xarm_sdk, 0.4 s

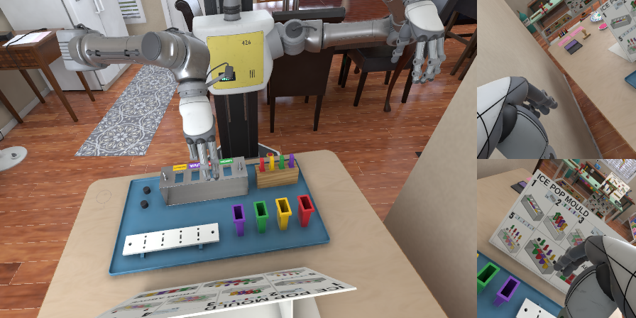R 681 -130 984, -1 0 -100, 100 0 -1, 92, tips 10 -3 134, 26 105 136, 6 106 135, -10 44 72. L 539 406 1086, 0 0 -100, -100 0 0, 104, tips 9 10 133, 25 -112 135, 7 -113 135, -11 -113 131. Base. Camera 1146 -94 1403, -73 5 -68, 12 99 -6
right.set_servo_cartesian([681.0, -129.8, 984.5, -179.6, 0.1, 90.0])
right.set_gripper_position(756)
right.move_thumb(9.9, -2.7, 134.0)
right.move_index(25.7, 105.2, 135.7)
right.move_middle(6.4, 106.2, 135.3)
right.move_ring(-10.5, 43.6, 71.7)
left.set_servo_cartesian([539.1, 405.5, 1086.0, 179.8, -0.1, -89.9])
left.set_gripper_position(850)
left.move_thumb(8.8, 9.9, 133.1)
left.move_index(24.9, -112.5, 134.8)
left.move_middle(6.5, -112.6, 135.3)
left.move_ring(-11.4, -113.3, 131.3)
base.move(0.0, 0.0, 0.0)

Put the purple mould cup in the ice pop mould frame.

right.set_servo_cartesian([722.2, -88.9, 915.0, -179.9, 0.1, 90.0])
right.set_gripper_position(653)
right.move_thumb(10.1, 3.8, 134.5)
right.move_index(25.7, 102.2, 135.7)
right.move_middle(6.4, 102.5, 135.3)
right.move_ring(-10.5, 43.6, 70.6)
left.set_servo_cartesian([539.5, 405.7, 1085.7, 179.8, -0.1, -90.0])
